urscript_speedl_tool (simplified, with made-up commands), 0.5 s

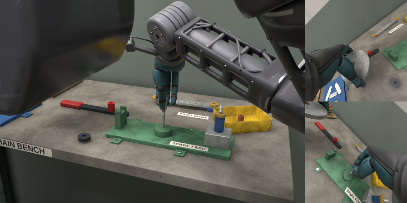R 26 287 707, 0 100 0, 4 0 100, 6, tips 14 35 124, 21 54 125, 4 58 126, -12 51 121. L -213 251 779, -1 100 -1, -34 -1 -94, 96, tips 15 4 124, 21 -119 115, 3 -118 119, -13 -114 118. Base. Camera 383, 0 38 93, 100 -1 0

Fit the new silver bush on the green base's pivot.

right: speedl(in_tool([0.001, 0.000, 0.004, 0.00, 0.00, 0.00]), a=5)
right: rq_move(255)
right: set_thumb([0.000, 0.000, 0.000])
right: set_index([0.000, 0.000, 0.000])
right: set_middle([0.000, 0.000, 0.000])
right: set_ring([0.000, 0.000, 0.000])
left: speedl(in_tool([0.000, 0.000, 0.000, 0.00, 0.00, 0.00]), a=5)
left: rq_move(9)
left: set_thumb([0.000, 0.000, 0.000])
left: set_index([0.000, 0.000, 0.000])
left: set_middle([-0.002, 0.000, -0.001])
left: set_ring([-0.002, 0.000, 0.000])
set_base([0.000, 0.000, 0.000])
